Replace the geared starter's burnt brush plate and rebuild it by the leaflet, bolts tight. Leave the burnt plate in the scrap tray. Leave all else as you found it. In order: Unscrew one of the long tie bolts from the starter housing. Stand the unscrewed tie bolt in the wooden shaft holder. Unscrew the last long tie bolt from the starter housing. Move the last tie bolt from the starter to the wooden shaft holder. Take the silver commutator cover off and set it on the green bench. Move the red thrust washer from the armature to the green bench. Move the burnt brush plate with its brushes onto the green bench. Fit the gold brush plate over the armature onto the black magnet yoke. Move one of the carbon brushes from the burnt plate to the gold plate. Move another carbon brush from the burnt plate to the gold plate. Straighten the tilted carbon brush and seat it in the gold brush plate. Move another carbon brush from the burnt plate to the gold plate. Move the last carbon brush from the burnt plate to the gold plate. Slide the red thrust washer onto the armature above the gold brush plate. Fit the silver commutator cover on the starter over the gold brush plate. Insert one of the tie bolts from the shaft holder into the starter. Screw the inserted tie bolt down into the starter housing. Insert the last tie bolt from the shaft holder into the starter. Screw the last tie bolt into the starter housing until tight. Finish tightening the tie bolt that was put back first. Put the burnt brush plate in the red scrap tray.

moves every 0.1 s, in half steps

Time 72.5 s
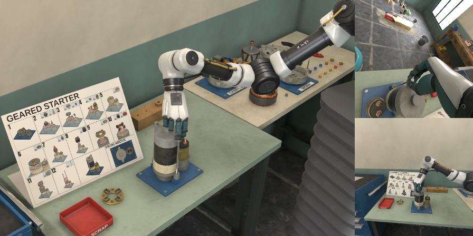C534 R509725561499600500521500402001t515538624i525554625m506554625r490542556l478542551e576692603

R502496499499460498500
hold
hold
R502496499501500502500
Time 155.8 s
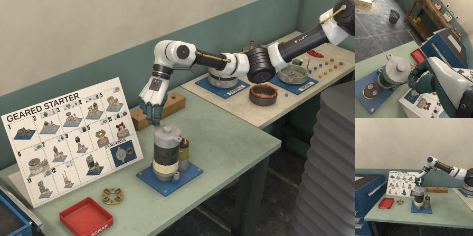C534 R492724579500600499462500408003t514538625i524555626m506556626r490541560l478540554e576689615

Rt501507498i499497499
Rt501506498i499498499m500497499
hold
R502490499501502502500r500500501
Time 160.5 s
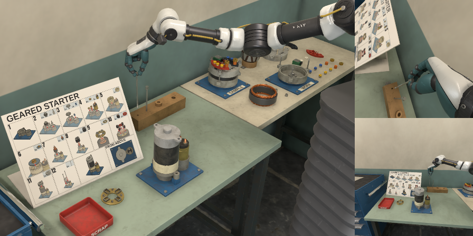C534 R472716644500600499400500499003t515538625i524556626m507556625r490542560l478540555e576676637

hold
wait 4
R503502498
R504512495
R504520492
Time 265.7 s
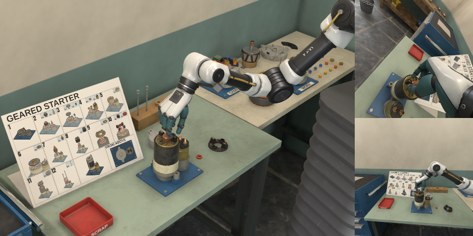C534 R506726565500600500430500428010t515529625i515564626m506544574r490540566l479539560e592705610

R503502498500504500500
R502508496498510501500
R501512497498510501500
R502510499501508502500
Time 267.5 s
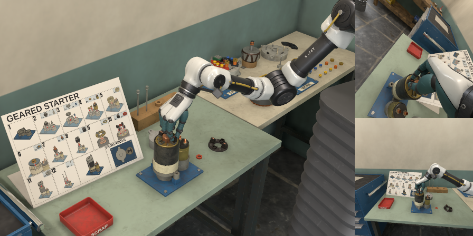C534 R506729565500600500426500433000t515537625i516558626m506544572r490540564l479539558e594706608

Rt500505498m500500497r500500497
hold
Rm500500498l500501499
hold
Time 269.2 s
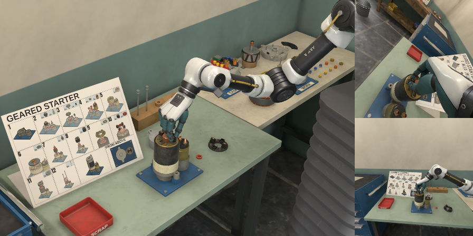C534 R506730565496600495429494429000t514537624i516559626m506544569r491540561l479540556e594706613

R504510499t501503499i500495498r499501499l500500499
R502496499
R502492499
hold
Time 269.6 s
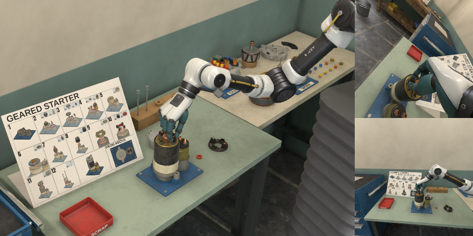C534 R506730565496600495429494429000t515537624i516558625m506544569r490541560l478540555e594706613

hold
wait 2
R504494499
R504492499
R504494502495500506500
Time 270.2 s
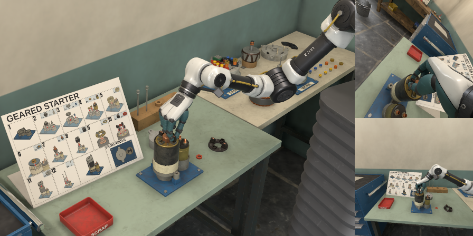C534 R506730565496600495429494429000t515536624i516558625m506544569r490541560l478540555e595706613

R504496502490500510500
R504496502491500508500
hold
hold
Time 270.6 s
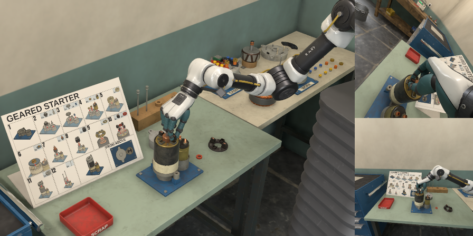C534 R506729565491599490430487430000t515536624i516558625m506544569r490541560l478540555e597706617

hold
hold
hold
hold
R499498498
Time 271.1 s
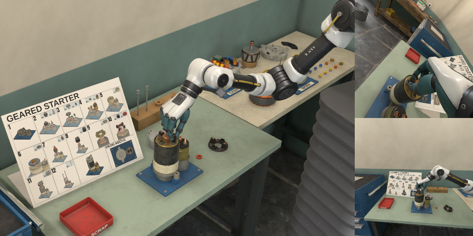C534 R506729565492599490430487430000t515536624i516558625m506544569r490541560l478540555e597706617

hold
R499498498
R502500499
R502502499
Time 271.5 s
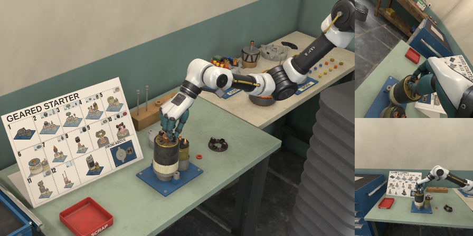C534 R505730565492599490430487430000t515536624i516558625m506544569r490541560l478540555e596706617

R503504498
R503504498
R503502498
R503502498
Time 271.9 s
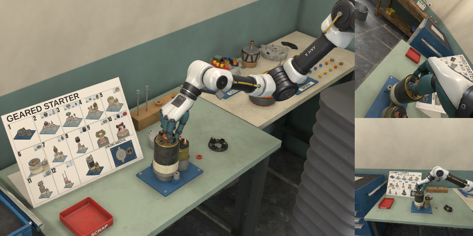C534 R506731565492599490430487430000t515536624i516558625m506544569r490541560l478540555e597706616

R502502499
hold
hold
hold
R503496498
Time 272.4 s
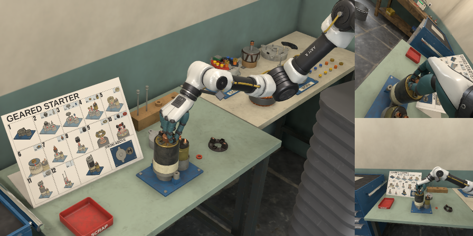C534 R506732565492599490430487430000t515536624i516558625m506544569r490541560l478540555e597707616

hold
hold
R505498497
hold
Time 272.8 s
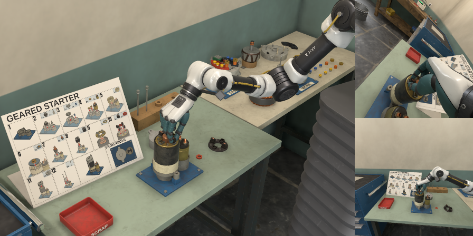C534 R506732565491599490430487430000t515536624i516558625m506544569r490541560l478540555e597707616

hold
hold
hold
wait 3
Rt501502500i501498500
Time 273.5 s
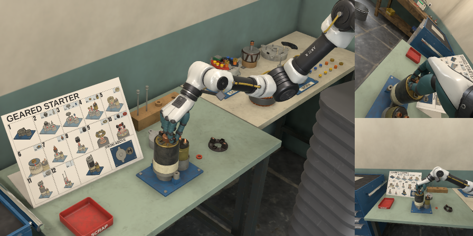C534 R506732565491599490430487430000t514536624i516558625m506544569r490541560l478540555e597707616

Rt501500500i500499500
Rt500498500i500502500
Rt500496500i499504500
Rt500495500i499505500
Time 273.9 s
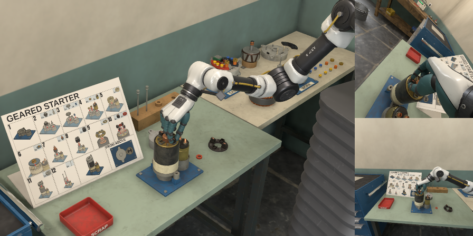C534 R506732565492599490430487430004t514534624i516560626m506544569r490541560l478540555e597707616

Rm500500501r500500501l500500501
Rm500500502r500500502l500500502
Rl501499503
Rm500500502r500500502
Rm500500502r500500502l501499502
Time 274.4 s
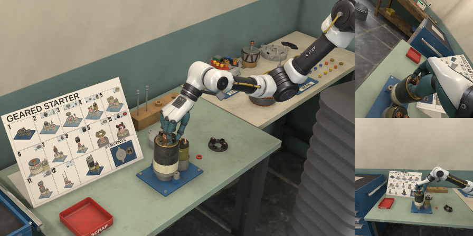C534 R506732565492599490430487430008t514531624i515564626m506544571r490541563l479539558e597707616

R501494497507500495500m500500502r500500502l500500502
R499486496517500486500t501499500m500500502r500500502
R498478494519500485500
R501474494r500499501
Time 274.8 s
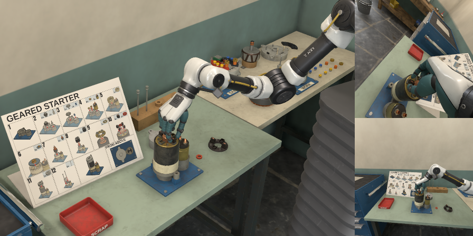C534 R506729565499600499429499429009t515530624i515564626m506544573r490541565l478539559e593706610

R503480498m500499501r500499501
R503488501
hold
R503496501502500499500
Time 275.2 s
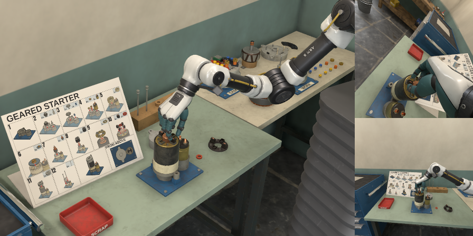C534 R506728565499600500429499429009t515530624i515564626m507543574r490540566l478539559e592705609

hold
hold
R515490514500502500500i500501500
R530484533
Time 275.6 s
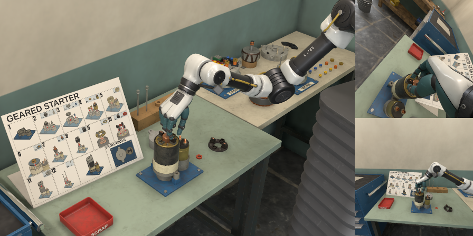C534 R507727567500600501429500430009t515530624i515564626m507543574r490540566l478539559e593705610

R545482554498502501500
R551486564
R556504571500496500500
R554526572499490498500
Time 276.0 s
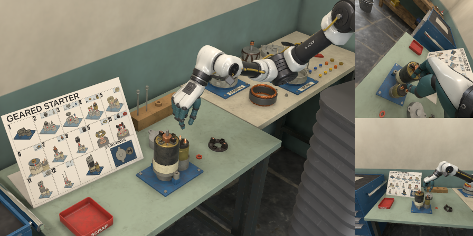C534 R518727580499600500430500429009t515530624i515564626m507543574r490540566l478539559e599701633

R553548573499484498500
R551560574500484500500
R548568574500484500500
R547572572500486500500
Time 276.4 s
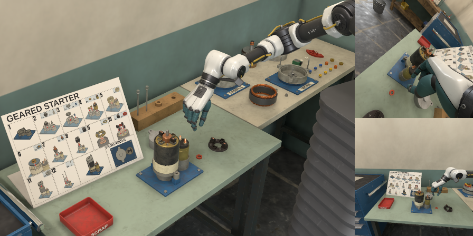C534 R528740596500600500438500421009t515530624i515564626m507543574r490540566l478539559e606684659

R546572570500488500500
R546568570500492500500
R544562567500494500500
R540556562
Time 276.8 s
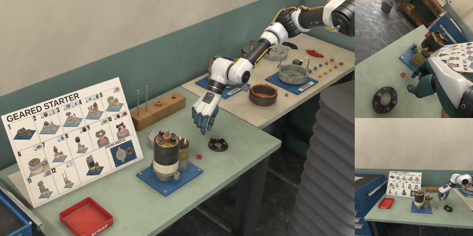C534 R537754610500600500443499418009t515530624i515564626m507543574r490540566l478539559e609671669

R536546553
R533538545502502499500
R528528534502504499500
R521522527500506500500
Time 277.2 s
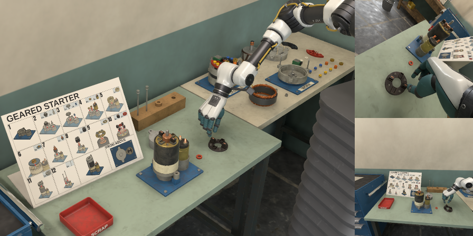C534 R543761619500600500441500419009t515530624i515564626m507543574r490540566l478539559e612666672

R512520514
R504520502
R501512494
hold
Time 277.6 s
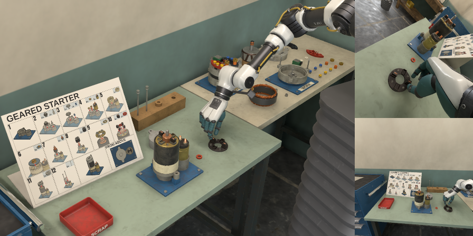C534 R544765620500600499440499420009t515530624i515564626m507543574r490540566l478539559e615671671

R501496497
hold
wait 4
R499496496
hold
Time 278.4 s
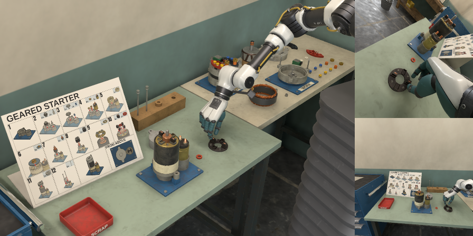C534 R544765620500600500441499420009t515530624i515564626m507543574r490540566l478539559e615671671

hold
hold
R501504497502498499500
R501512497
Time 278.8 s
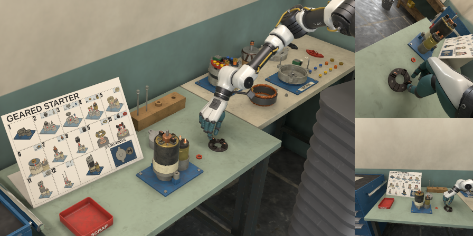C534 R543766620500600500441500419009t515530624i515564626m507543574r490540566l478539559e615671670

R501516497
R501514497
R501510497
R501506497
